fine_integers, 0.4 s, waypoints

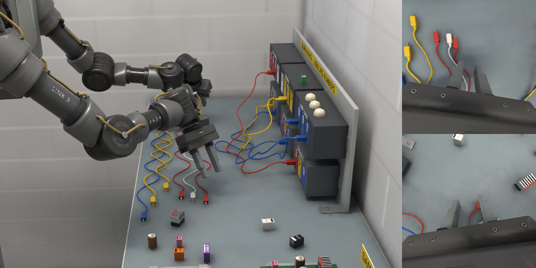R 572 -58 93, 32 -43 -84, -82 -58 -2, 37. L 613 514 75, 24 53 -82, 90 -44 -2, 23. Base. Camera 386 -1413 813, 11 91 -41, 99 -13 -2
57166,-5818,9297,24866,-12937,7332,3690,61275,51398,7489,-23029,-14250,-7150,2290,0,0,0

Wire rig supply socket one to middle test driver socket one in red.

55149,-6228,6107,23023,-14908,6895,3690,60160,58928,6013,-20523,-17053,-6563,2290,-9,0,-1
